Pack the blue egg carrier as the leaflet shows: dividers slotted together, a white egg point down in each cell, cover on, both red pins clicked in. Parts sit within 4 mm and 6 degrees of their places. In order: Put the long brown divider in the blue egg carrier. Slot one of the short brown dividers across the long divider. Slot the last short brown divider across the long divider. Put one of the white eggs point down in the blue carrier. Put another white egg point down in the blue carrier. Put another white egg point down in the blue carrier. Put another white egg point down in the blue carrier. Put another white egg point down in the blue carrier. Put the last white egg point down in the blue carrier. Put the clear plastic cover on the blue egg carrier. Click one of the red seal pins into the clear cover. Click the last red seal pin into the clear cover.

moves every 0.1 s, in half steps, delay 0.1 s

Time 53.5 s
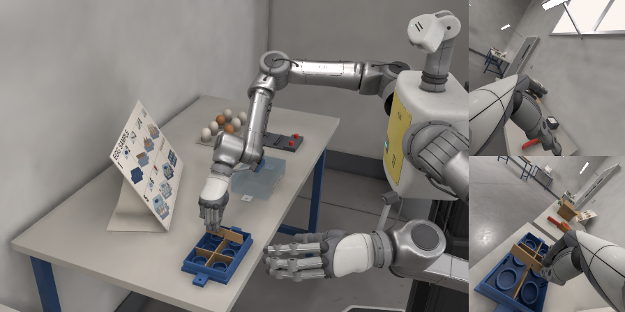C529 R489714530496600492462491408000t517543634i525557635m507556635r489547560e534631631 L526640420415526545551527581104t509510633i525388635m507387635r489387631e665663412

Rt498518493
Rt498518493
R502500502t498518493
R500504502500494502500t498518493
R498506502500488504500t498518493
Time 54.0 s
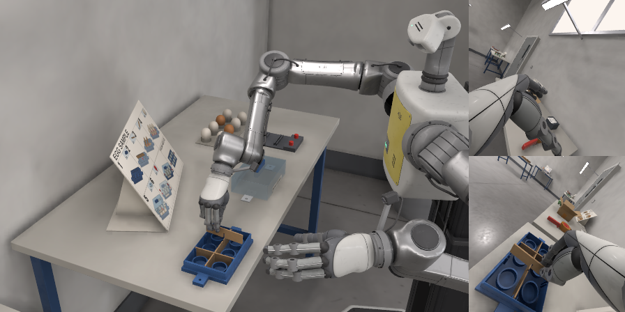C529 R489714530496600492462491408000t517543634i525557635m507556635r489547560e534631632 L526640420415526545551527581104t509510633i525388635m507387635r489387631e665663412

R496504502500488506500t498518493
R498504502500492506500t498518493e499484484
R502506502500496502500t498518493e499490488
R504508502t498518493e499500492
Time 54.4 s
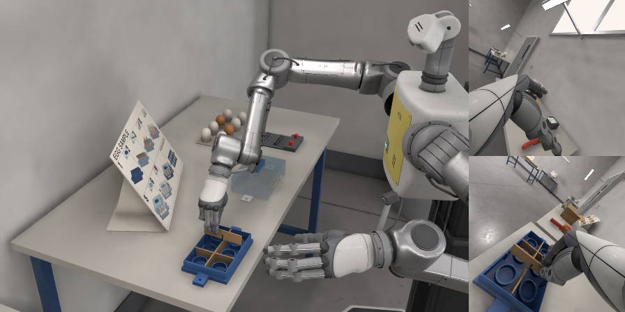C529 R488715530493599492469490405000t517543634i525557635m507556635r489547560e534629629 L526640420415526545551527581104t509510633i525388635m507387635r489387631e665663412

R506508501t498518493e497506490
R506510501500500498500t498518493e500506494
R502512502498500496500t498518493e497504484
R500520502498500494500t497518493e496506480
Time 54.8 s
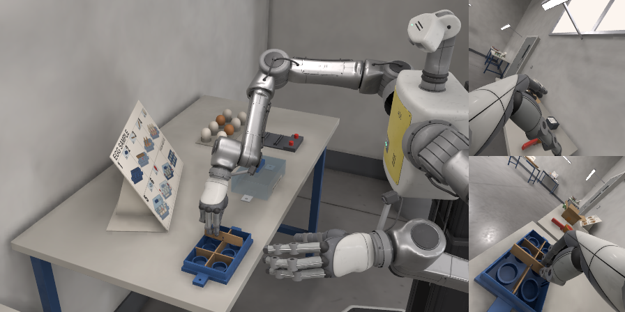C529 R488717530494599492470490405000t517543634i525557635m507556635r489547560e534629628 L526640420415526545551527581104t509510633i525388635m507387635r489387631e665663412

R500522502t497518493e497510482
R504528502t497518493e499516490
R502520504500500500500t497518493e498518494
R502512502t497518493e500512494
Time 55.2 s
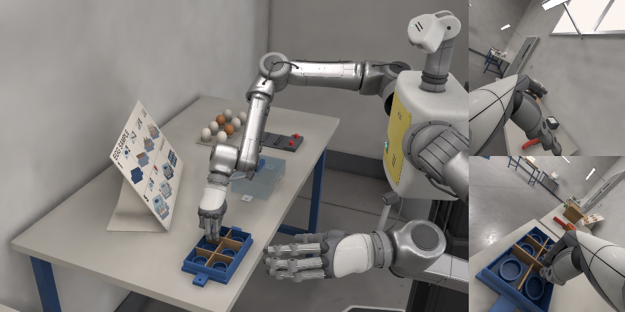C529 R488723530497600491470490405000t517543634i525557635m507556635r489547560e533631626 L526640420415526545551527581104t509510633i525388635m507387635r489387631e665663412

Rt497518493
R504502502t497518493
Rt497518493
Rt497518493
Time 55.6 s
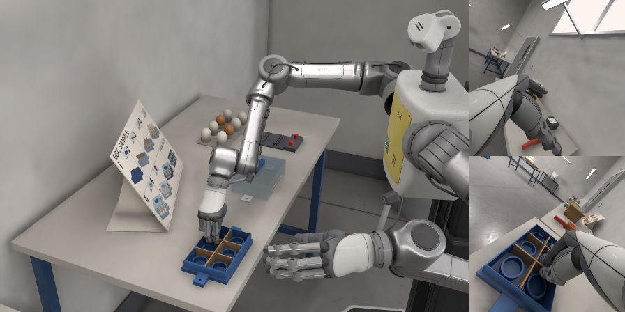C529 R488725530497600491470490405000t517543634i525557635m507556635r489547560e533633626 L526640420415526545551527581104t509510633i525388635m507387635r489387631e665663412

Rt497513495i499494497m499494497
Rt499505498i500498499m500498499
Rt500499500i500501500m500501500
hold
Rt500499500i500501500m500501500
Rt500499500
Rt500497500i500503500m500503500
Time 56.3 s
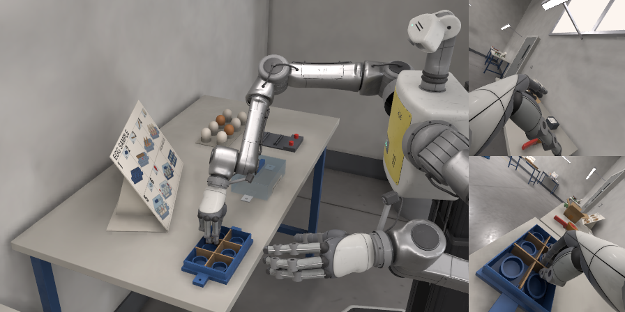C529 R488725530497600491470490405002t517541634i525559635m507558636r489547560e533633626 L526640420415526545551527581104t509510633i525388635m507387635r489387631e665663412

Rt499493500i500506500m500508499r500499503
Rt499492500r500497506
Rt499495500m500505500r500497507
R504496500t500500501r500498507
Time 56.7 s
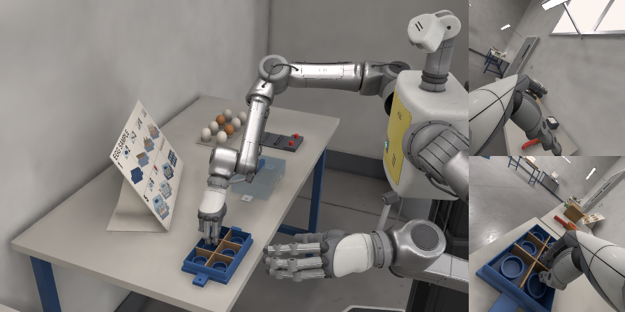C529 R488725530497600491470490405015t516534634i525565635m507565635r489545565e533633626 L526640420415526545551527581104t509510633i525388635m507387635r489387631e665663412

R504482500
R504466502r500500503
R504450502t500501500
R504442502
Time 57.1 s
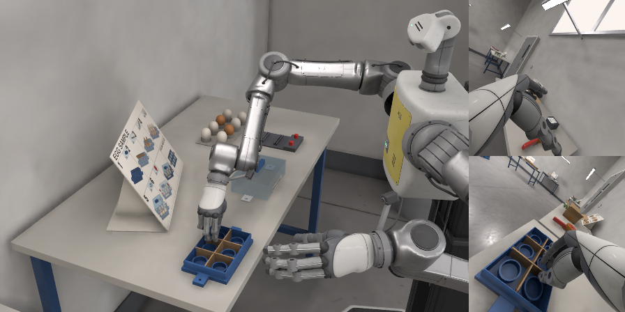C529 R488720530497600490470490405015t516535635i525565635m507566635r489543571e534630626 L526640420415526545551527581104t509510633i525388635m507387635r489387631e665663412

R502448502
R504464502
R502478502
R502486504
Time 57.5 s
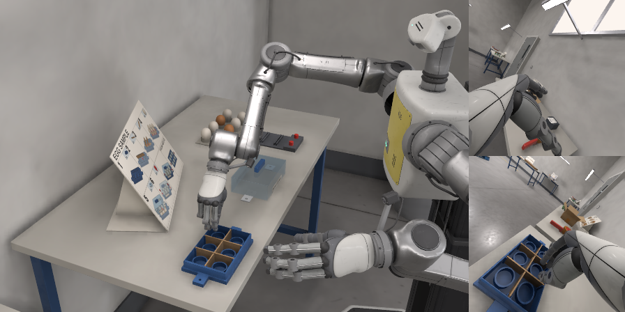C529 R488711530497599490470490405014t516535635i525565635m507566635r489543571e534623627 L526640420415526545551527581104t509510633i525388635m507387635r489387631e665663412

R504492502
hold
hold
hold
Rt500499500i501502501m500499500
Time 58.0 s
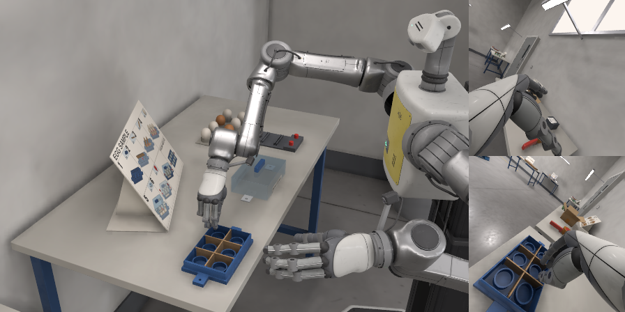C529 R488710530497600491470490405014t516535635i525565635m507566635r489543571e534622628 L526640420415526545551527581104t509510633i525388635m507387635r489387631e665663412

Rt498490502i500514503m499492493
Rt496474502i498530503m498480474
Rt494462499i495538499m499484458
Rt495466497i492531496m500493459
Rm501499476
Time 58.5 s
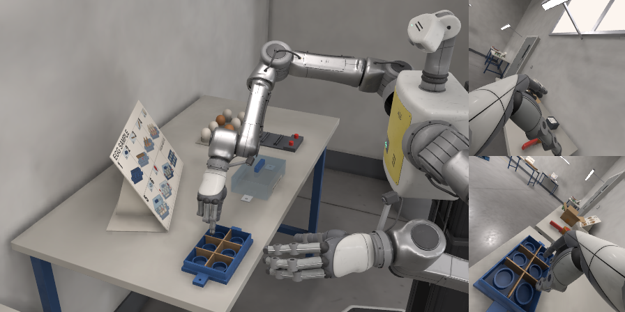C529 R488710530497600491470490405035t513518637i524588639m505550617r489543571e534622628 L526640420415526545551527581104t509510633i525388635m507387635r489387631e665663412

Rt499491498i496506498m501499491
Rm501500495
hold
R503488508t501505501i500493501e502488500
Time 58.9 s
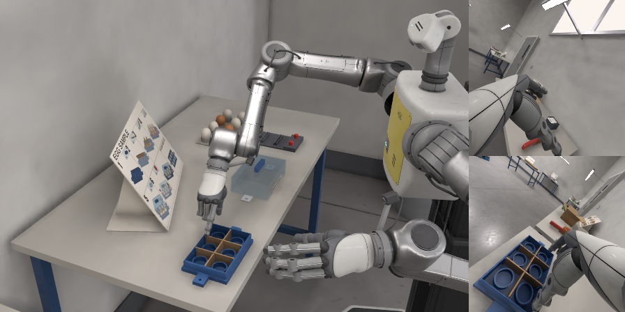C529 R488710530497600491470490405073t509490633i517612634m506546583r489543571e534622628 L526640420415526545551527581104t509510633i525388635m507387635r489387631e665663412

R503468518t501509501i499490501
R505454542500500504500t502511500i500489500
R506456574502500506500t502510500i500490500
R506466598504500506500t502509500i500490500e526462574
